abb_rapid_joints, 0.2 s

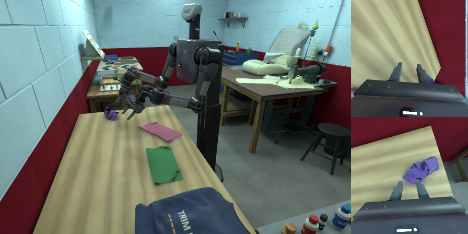R joints 13 20 2 104 -73 -74 93, 556 -269 947, 52 -7 -85, -28 -96 -9, 36. L joints 8 -6 -1 106 -47 -72 90, 565 71 966, 56 -33 -76, 45 -65 61, 39. Torso joints 797. Base. Camera 771 1189 1463, -40 -82 -42, -90 44 0
T_ROB_R: MoveAbsJ [13.0,20.0,2.4,104.0,-73.4,-73.6,93.2], vmax, fine, tool0;
T_ROB_R: g_MoveTo 35.9;
T_ROB_L: MoveAbsJ [7.5,-6.2,-1.2,106.0,-46.5,-71.9,89.8], vmax, fine, tool0;
T_ROB_L: g_MoveTo 38.9;
Set_torso [796.9];
Set_base [0.0,0.0,0.0];

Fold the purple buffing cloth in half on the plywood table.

T_ROB_R: MoveAbsJ [13.1,19.6,2.7,104.0,-73.8,-73.9,93.2], vmax, fine, tool0;
T_ROB_L: MoveAbsJ [7.5,-6.2,-1.2,106.0,-46.5,-72.0,89.8], vmax, fine, tool0;
Set_torso [792.8];
